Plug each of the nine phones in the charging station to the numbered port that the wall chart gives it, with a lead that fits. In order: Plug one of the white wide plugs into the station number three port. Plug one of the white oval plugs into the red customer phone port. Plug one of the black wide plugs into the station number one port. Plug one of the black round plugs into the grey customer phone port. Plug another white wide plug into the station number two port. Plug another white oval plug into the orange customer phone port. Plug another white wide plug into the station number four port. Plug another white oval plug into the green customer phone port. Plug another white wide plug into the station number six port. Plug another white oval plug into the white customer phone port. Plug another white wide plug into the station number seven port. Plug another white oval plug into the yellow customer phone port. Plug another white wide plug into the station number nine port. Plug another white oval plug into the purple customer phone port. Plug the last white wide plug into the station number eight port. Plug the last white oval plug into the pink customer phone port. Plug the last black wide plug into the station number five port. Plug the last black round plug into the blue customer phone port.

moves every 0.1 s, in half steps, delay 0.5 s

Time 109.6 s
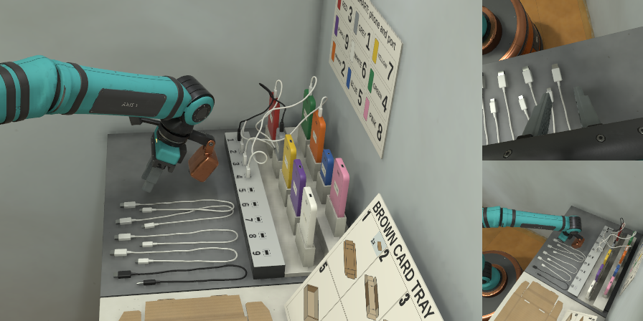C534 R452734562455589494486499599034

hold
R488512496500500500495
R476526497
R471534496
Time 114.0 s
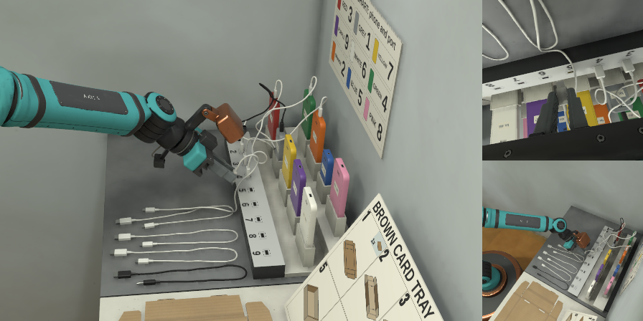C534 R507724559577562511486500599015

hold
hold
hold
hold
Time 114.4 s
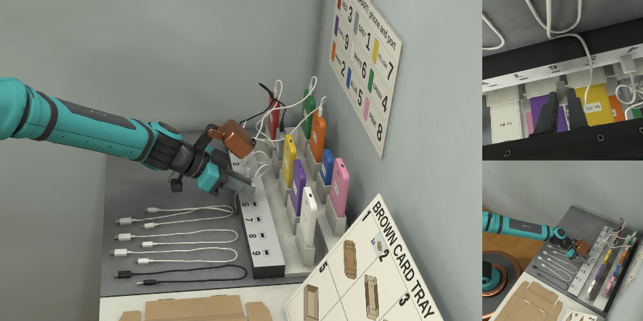C534 R515727554585551512486500599015

R499500498
R499504498
R499508498
R498510501
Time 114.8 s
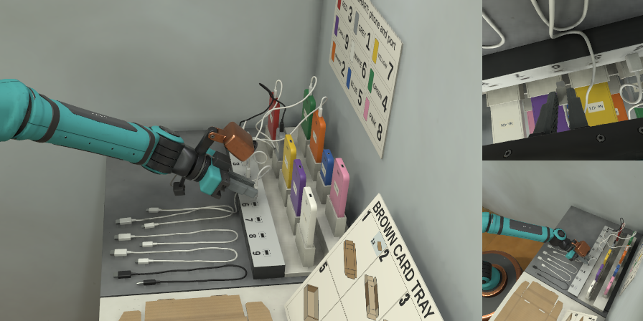C534 R515728554586550512486500599015

R497512500
R497512500
R499510498
R499510498
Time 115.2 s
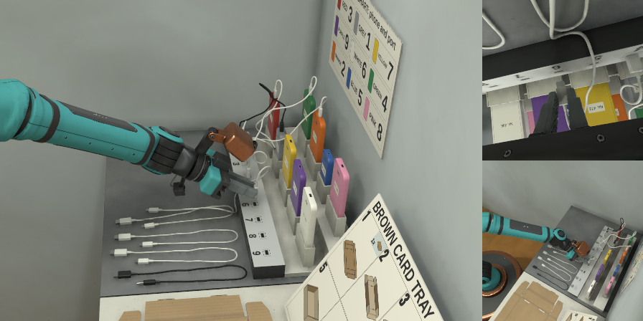C534 R516728554586550512486500599015

R499510498
R499510498
R499510498
R499514498500500500500
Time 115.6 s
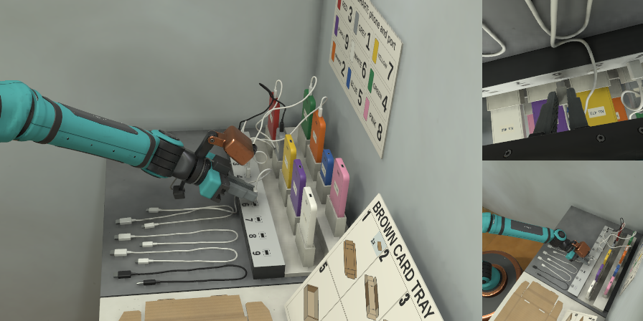C534 R515731554586550512486500599015

R499516498
R499518498
R499516498
R500514497
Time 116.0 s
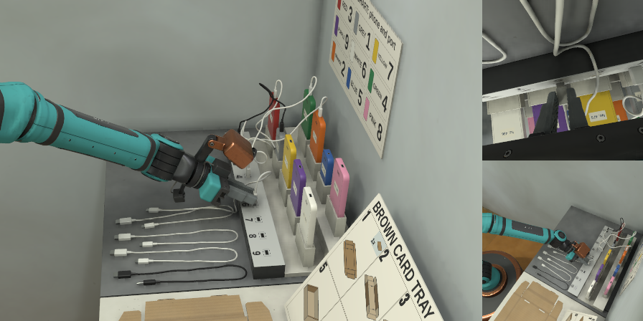C534 R515732554586550512486500599015

R499498498500500500500
R499498498500500503500
hold
hold
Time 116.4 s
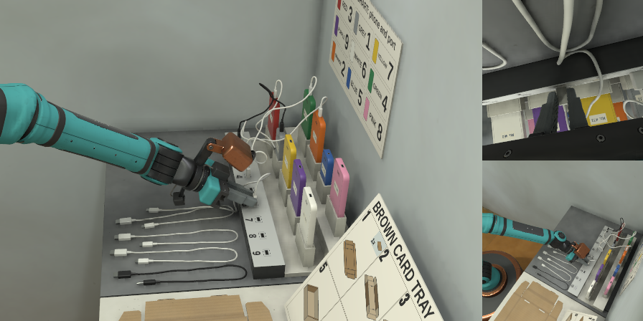C534 R515734554587549512486500599015

hold
hold
R499498498500500503514
R499498498500500503513
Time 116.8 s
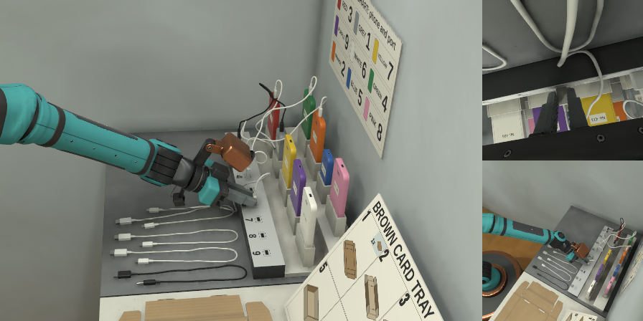C534 R515734554586549512486500599015

hold
hold
R496496498
R472488495
R448480492500500503500
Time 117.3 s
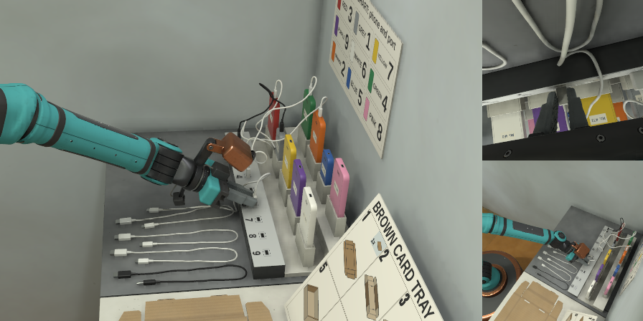C534 R515734554586550512486500599029

R434482493499502516505
R438494495497502531500
R446504499495502542497
R450508501495500545500
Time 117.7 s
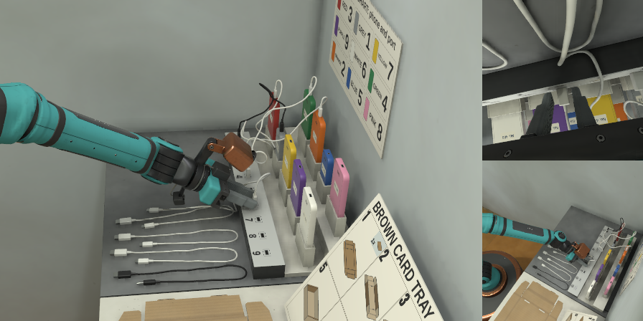C534 R514734554586550512486500599028

R451508503495500545500
R452508504495502545500
R452508504495502545500
R451506503496502547500
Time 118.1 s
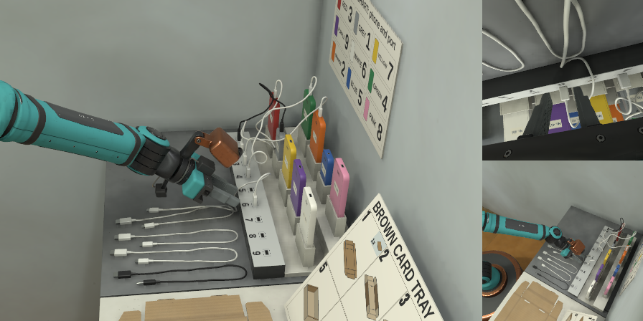C534 R503732553578562510487499599033

R451506503496502547500
R450504501496502547500
R451504503495502545500
R450504501495502545500
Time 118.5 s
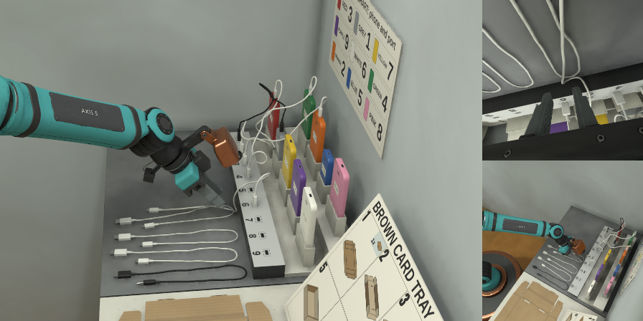C534 R495734554558581507488499599030

R450504501495502545500
R450504501495502545500
R450502501495502545500
R450500501493502546500
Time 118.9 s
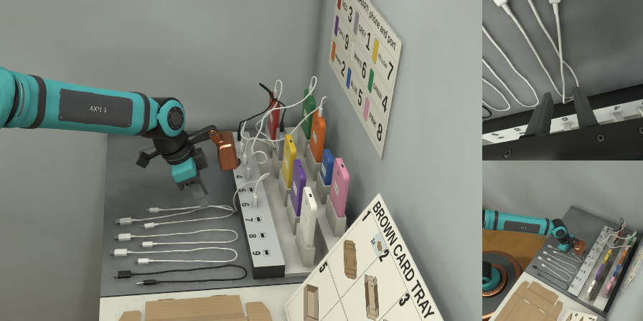C534 R486735555533594505490498599030

R451500500493502546500
R451500500493502546500
R451498500495502545500
R452498502495502545500
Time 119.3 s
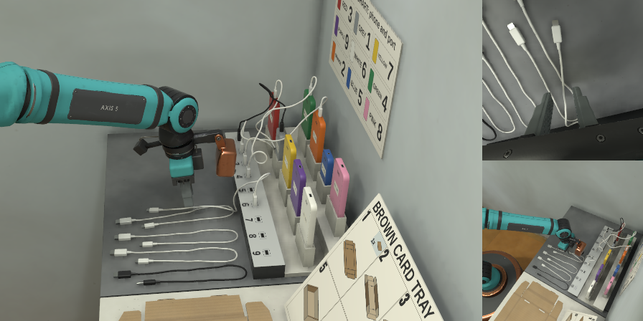C534 R477736555507600502491498600030

R458496500496502539500
R466498500496502532500
R474498498496500525500
R482498498497500517500
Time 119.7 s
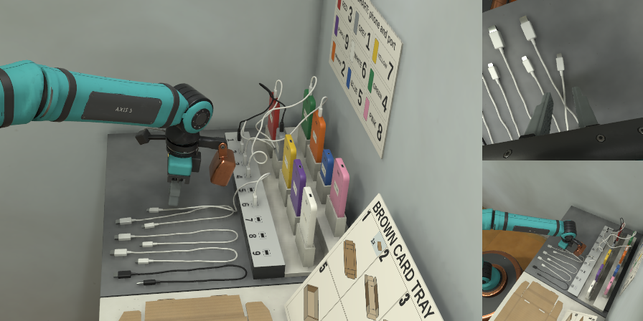C534 R468736556479598499492499600030

R489498498
hold
R498498497500500503500
hold
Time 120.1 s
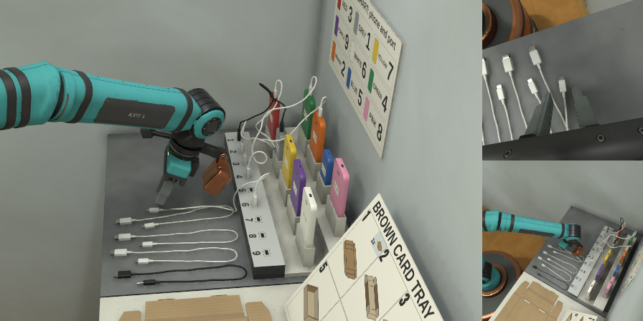C534 R462736556459591498493499600030

hold
R502508499499508498495
R500520497499514498500
R499530498500516500500
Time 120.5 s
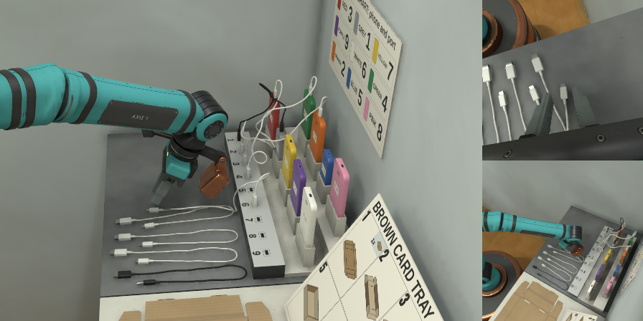C534 R460736556455589497493500600030

R496532498500512500500
R494530499
R493526497
R496516498
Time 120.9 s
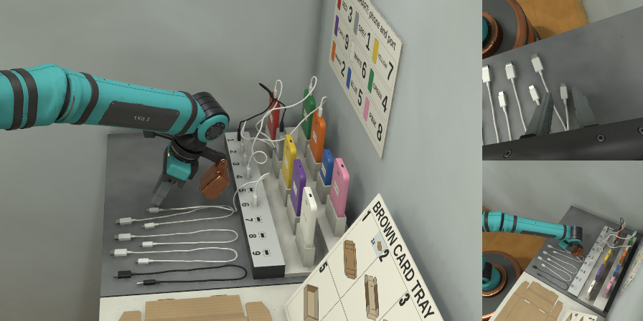C534 R461738556455589498497500600025

hold
hold
R497500500502500499475
hold
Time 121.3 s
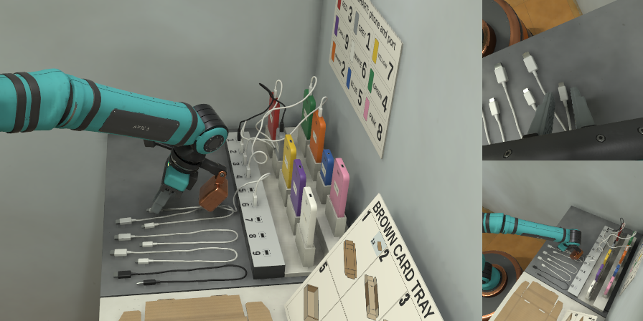C534 R460744556454589501502500600025

hold
hold
hold
hold
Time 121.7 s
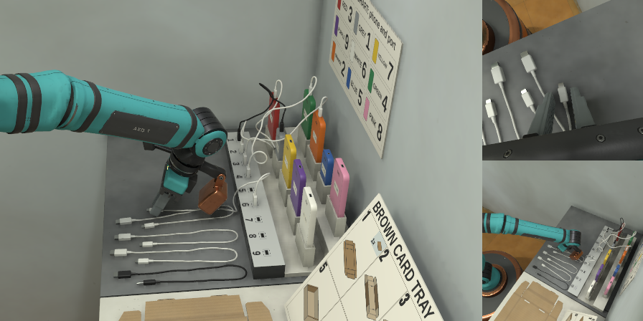C534 R460744556455589500502500600020

R507478500500500490500
R518454497500500478500
R539428492500498466500
R559416483501494460500
R582412474502492457500
R596414467502490457500
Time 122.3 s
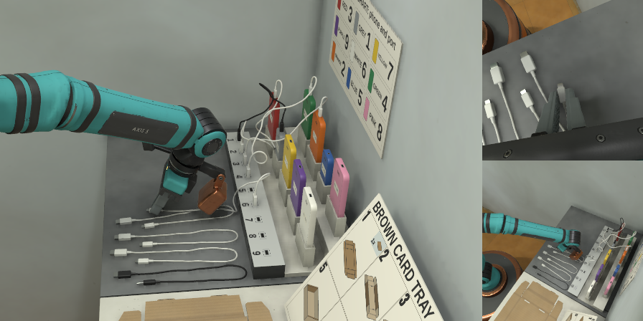C534 R460744556456590501502500600011

R603414462502490454500
R603414462502490454500
R603412462502490454500
R603414462502490454500
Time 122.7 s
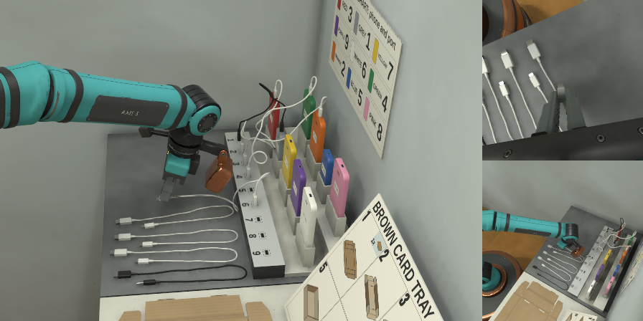C534 R469731554477597501499499600011

R601420463502490454500
R594424463504492453500
R586436466504494453500
R577446470506496452500
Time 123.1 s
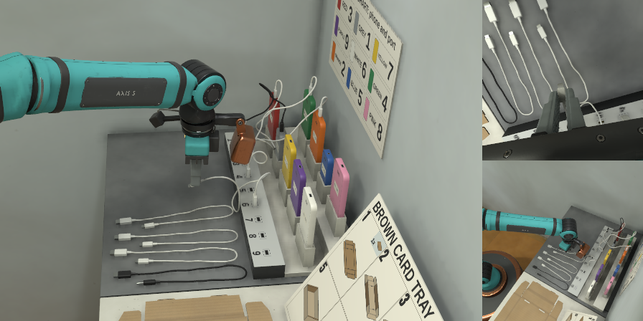C534 R488715547504600502493499600011

R568458472506498452500
R560468475506498452500
R554474477507500454500
R553474478506500452500
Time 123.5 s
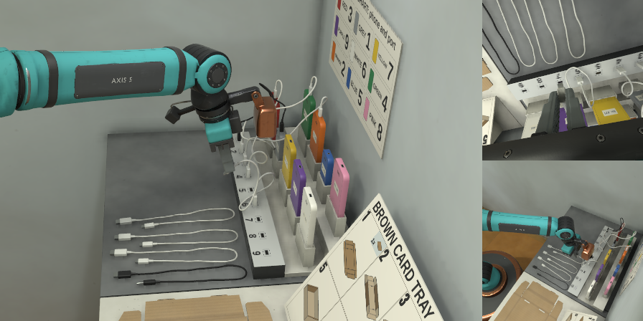C534 R505702541530595504487499599011

R552474476506500452500
R553478475506500452500
R562486464507500454500
R570500453508500455500
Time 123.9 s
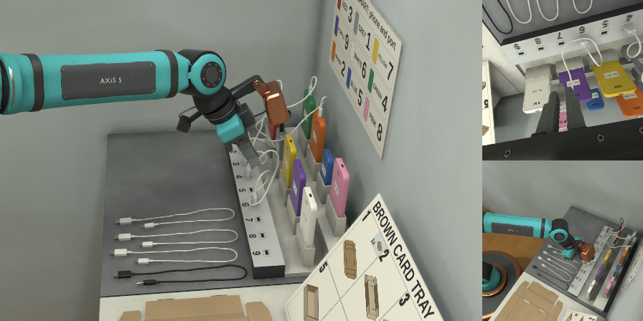C534 R517696536556583508486500599011

R570514446506498464500
R564522448505498472500
R548522457503500481500
R533516470502500486500
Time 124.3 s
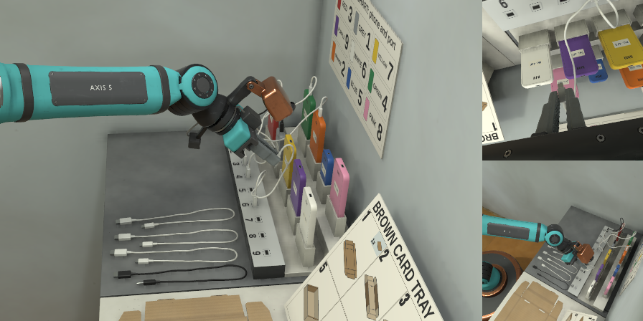C534 R527692532577563510487501599011

R516508484
R505502494
hold
hold
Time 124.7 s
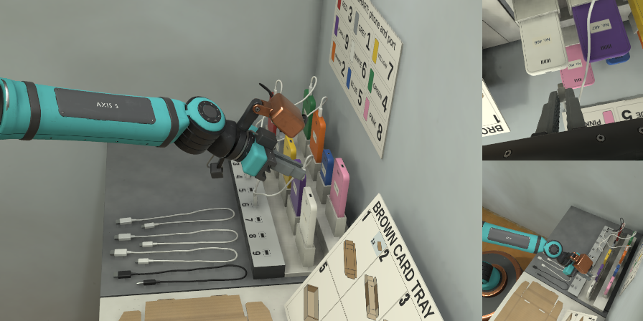C534 R539695523587547513486500599011

hold
hold
hold
R496498501
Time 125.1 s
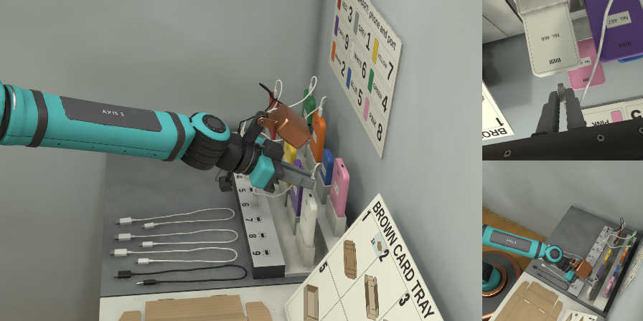C534 R541697521589544513486500599011

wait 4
R499502498
R499506498
R499510498
R497510500
R497510500
R498510501
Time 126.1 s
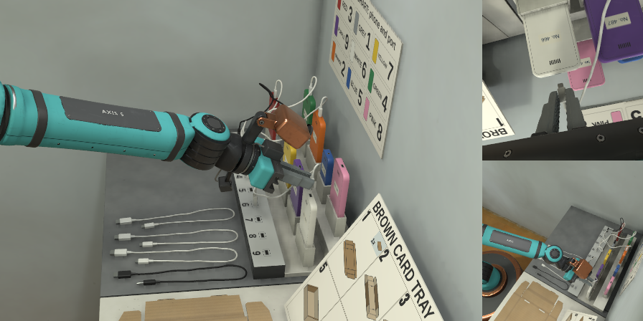C534 R541697521589544513486500599011

R500510500
R497510500
R497510500
R497512500
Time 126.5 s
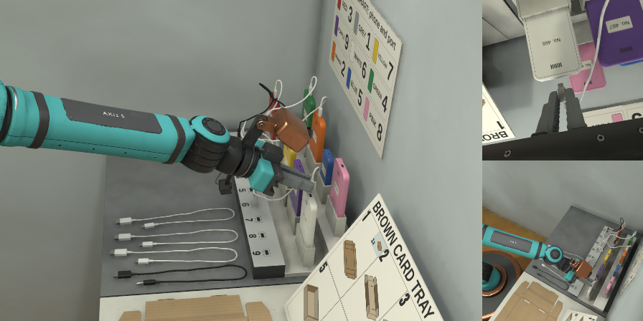C534 R541699521589544513486500599011

R500516500
R499518498
R499514498
R499498498500500500500
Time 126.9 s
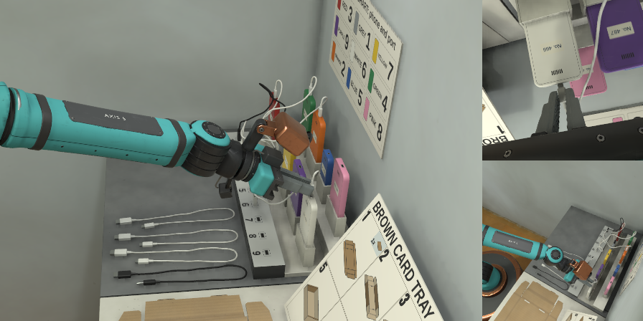C534 R541701521589544513486500599011

R500498500
R500498500500500503500
hold
hold
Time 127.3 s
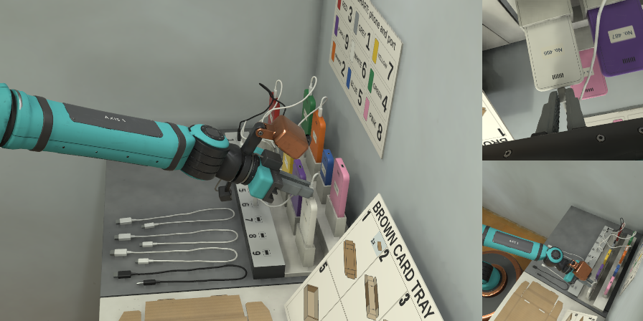C534 R541702521589543513486500599011

hold
R497498500500500500515
R497498500498502501513
R497498500498502501511
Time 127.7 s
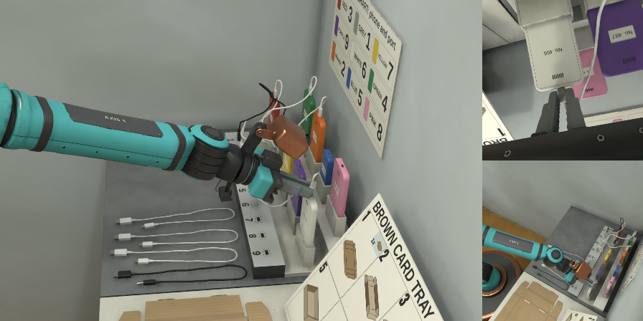C534 R541702521589544513486500599011

R484486499
R465470495500500503500
R447464498500500510500
R442478504498500521500
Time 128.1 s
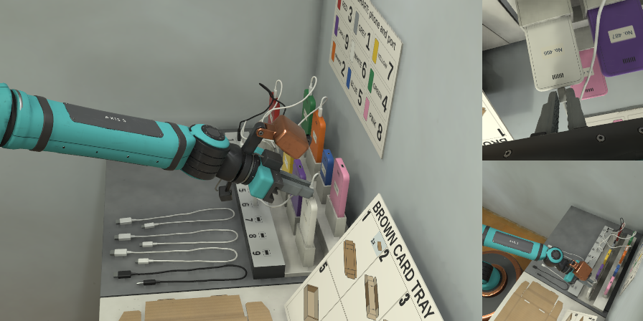C534 R541702521589544513486500599026

R445494512495500531500
R444506517495500538500
R439506521494500541500
R434508521494500543500
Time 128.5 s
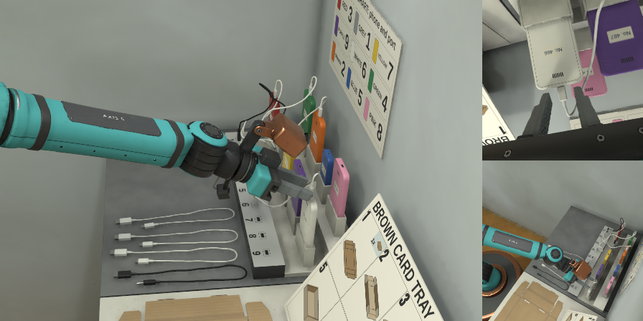C534 R538700521588545512487500599034

R434506521495498545500
R434508521495498545500
R434506521495500545500
R433508520492500545500
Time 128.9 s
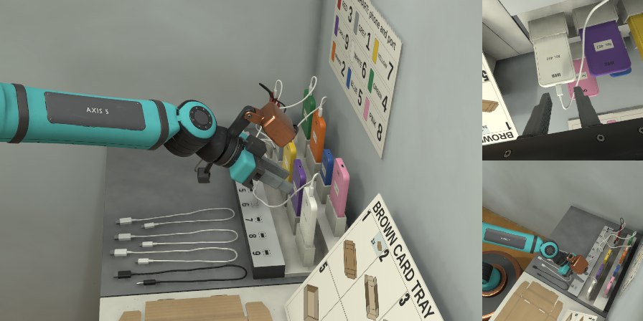C534 R528699523579561510487500599034

R431510519492500545500
R426518520492500545500
R423526522493500546500
R418536523492498545500
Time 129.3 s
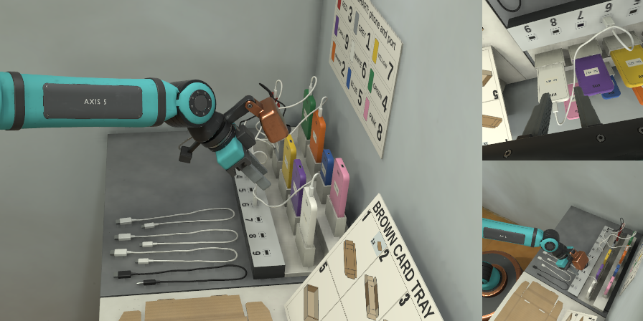C534 R516701527559580508486500599034

R414544524492498545500
R408554523492498545500
R405560525492498545500
R404562523492498545500
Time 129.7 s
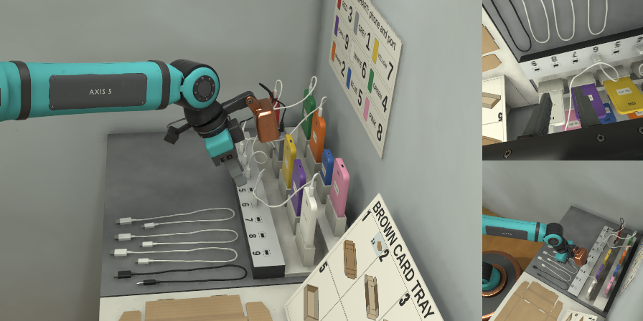C534 R504703531536593505486501599034

R405560525492498545500
R405560525492498545500
R405562525491498543500
R404560523491498543500
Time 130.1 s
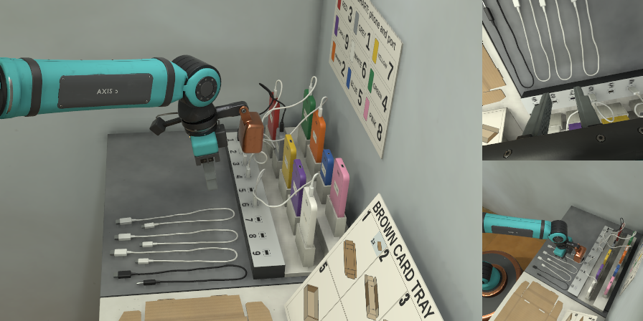C534 R488712536509600501484501599034

R408556523493498542500
R419550520492498537500
R434540517493498532500
R452530512494500523500
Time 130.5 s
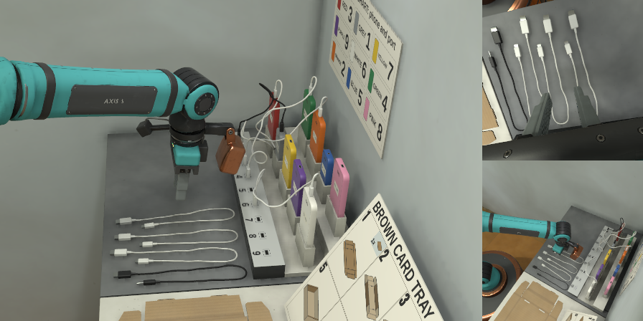C534 R471723541482598496482500598034

R467520506496500515500
hold
R493502500500500503500
hold
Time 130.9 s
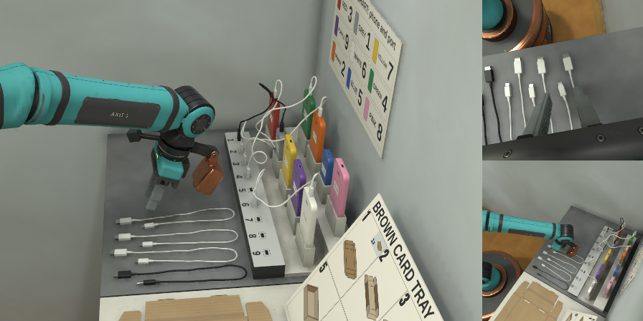C534 R455732545459591491479500598034

hold
hold
hold
hold
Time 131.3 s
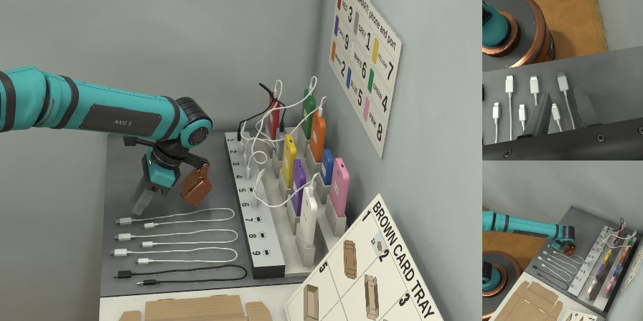C534 R450736547451587489479500598034

R500500497
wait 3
R488512496500498500495
R477524494
R471532493500496500500
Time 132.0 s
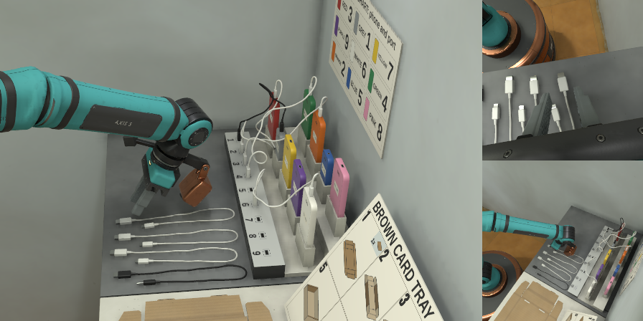C534 R450736547451587490479500598034

R475530496
R483526497
R490522497
R496512498
hold
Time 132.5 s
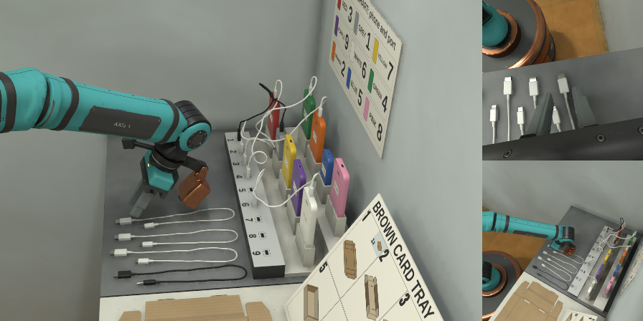C534 R448739546451586489478500598029

hold
R499498498500500500471
hold
hold
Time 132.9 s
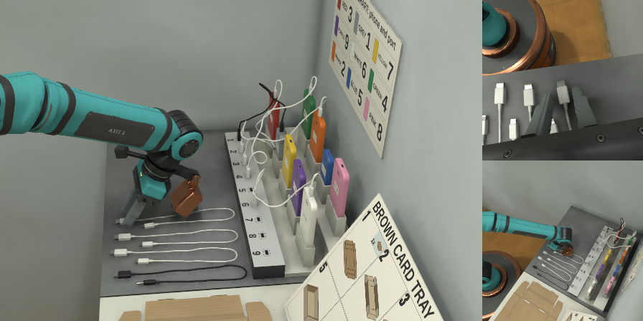C534 R445744546451587488477500597029

hold
hold
hold
R504478499503500490500
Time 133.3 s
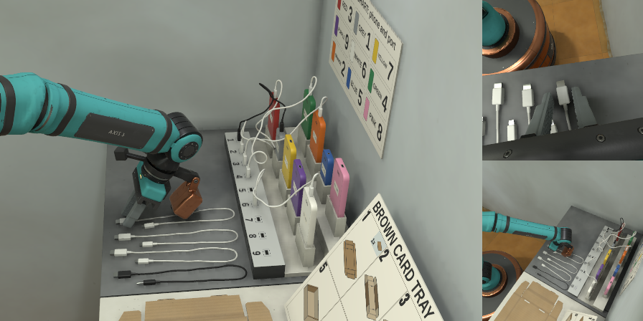C534 R445744546451587488477500597015

R513458501505500479500
R528442502507500468500
R541446506508502463500
R556460507507502458500
R563474507509502457500
R568482506508502455500
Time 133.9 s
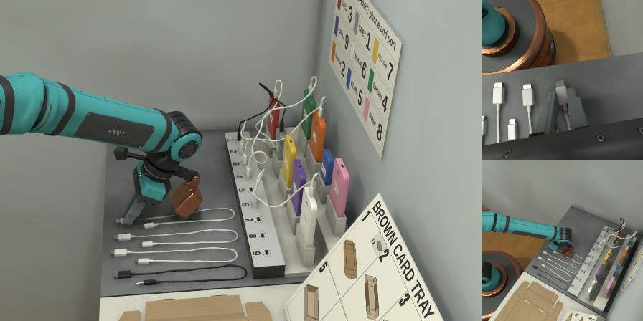C534 R446742546455589490477500597015

R569484508509502454500
R569482508509504454500
R571480507509504454500
R569480505508504455500
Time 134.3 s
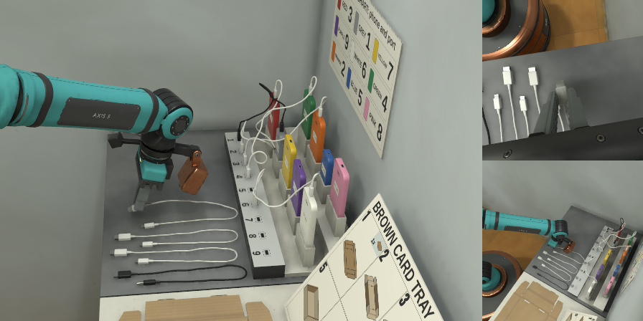C534 R455734547478597494478501598015

R571478507508502455500
R569478505508502455500
R569478505509502454500
R569478505509504454500
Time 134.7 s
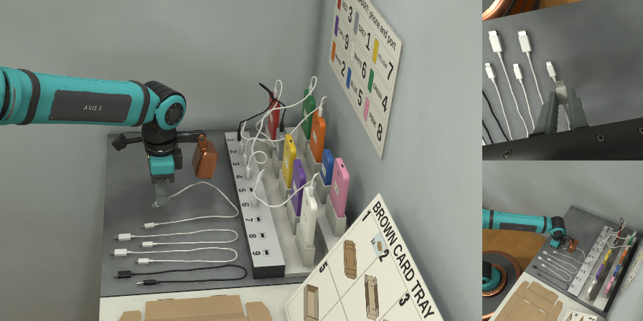C534 R468731548505600500481501598015

R569478505509504454500
R571476507508502455500
R569478505508502455500
R571482497508502455500
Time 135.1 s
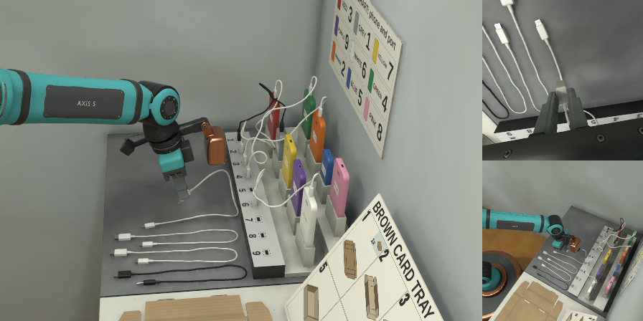C534 R480727549531595504483502598015

R574492487508502455500
R579504474508502455500
R581518463508500455500
R573524458507500461500
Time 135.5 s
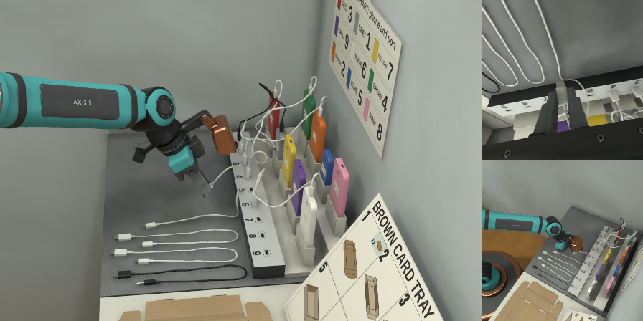C534 R493723551556583508485501599015

R561522462504498468500
R544516469503500476500
R531510478503500483500
R515506487
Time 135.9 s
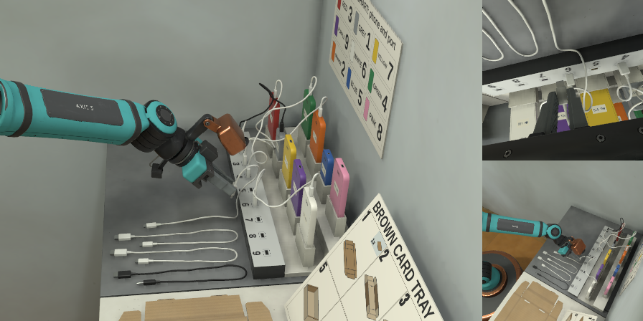C534 R507723547576565510486500599015

hold
hold
hold
hold
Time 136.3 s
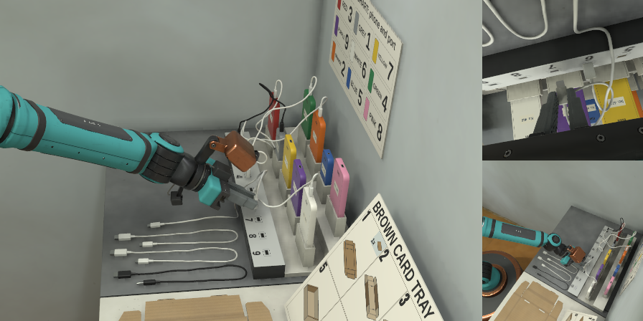C534 R516727541585551512486500599015

R499502498
R499506498
R499510498
R499510498
R499510498
